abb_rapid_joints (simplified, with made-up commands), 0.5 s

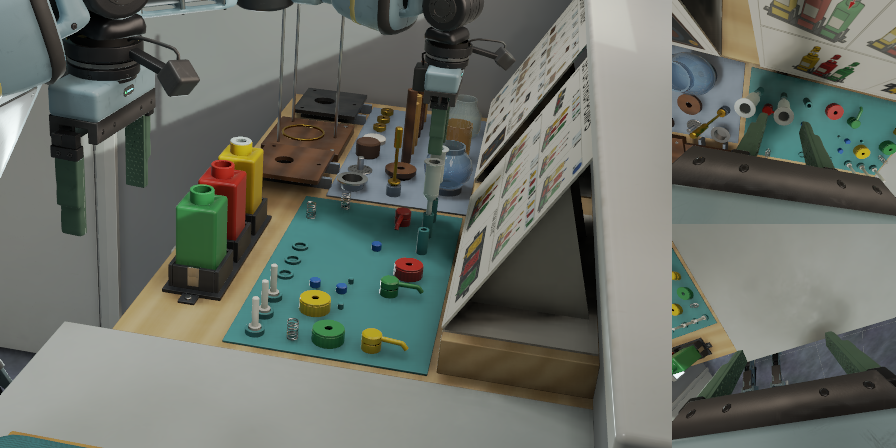R joints 139 53 -86 109 -70 107 -121, 443 -263 309, 0 0 -100, 0 -100 0, 110. L joints 125 44 -99 59 97 -90 20, 626 416 162, 0 0 -100, 10 -99 0, 46. Torso joints 405. Base. Camera 887 -1062 717, -24 87 -43, 95 30 6
T_ROB_R: MoveAbsJ [139.1,52.9,-85.6,108.8,-69.5,106.5,-120.6], v10, fine, tool0;
T_ROB_R: g_MoveTo 110.0;
T_ROB_L: MoveAbsJ [124.8,44.1,-98.7,58.7,96.6,-90.5,20.1], v10, fine, tool0;
T_ROB_L: g_MoveTo 45.8;
Set_torso [405.5];
Set_base [0.0,0.0,0.0];

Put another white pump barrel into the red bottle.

T_ROB_L: MoveAbsJ [122.1,44.3,-98.4,59.2,95.7,-88.0,20.4], v60, fine, tool0;
Set_base [-0.1,0.1,0.0];
